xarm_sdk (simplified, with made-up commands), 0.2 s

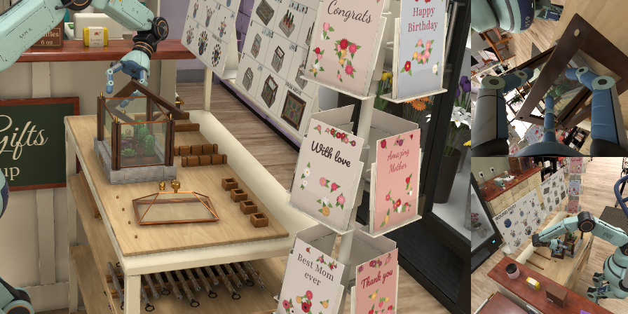R 400 159 1009, -49 -59 -64, 85 -16 -51, 60, tips 0 -38 146, 33 19 146, -33 19 147. Base. Camera 8 -1712 1617, 35 86 -38, 94 -35 7
arm.set_servo_cartesian([399.7, 159.3, 1008.7, -141.6, 35.5, 104.2])
arm.set_gripper_position(358)
arm.move_thumb(0.0, -37.7, 146.5)
arm.move_index(32.9, 18.9, 146.5)
arm.move_middle(-32.9, 19.0, 146.7)
base.move(0.0, 0.0, 0.0)

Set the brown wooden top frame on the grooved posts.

arm.set_servo_cartesian([395.1, 154.8, 1004.1, -141.2, 35.5, 104.1])
arm.move_thumb(0.0, -37.8, 146.4)
arm.move_index(33.1, 19.2, 146.4)
arm.move_middle(-32.6, 19.4, 146.5)
base.move(-0.1, -0.2, 0.0)
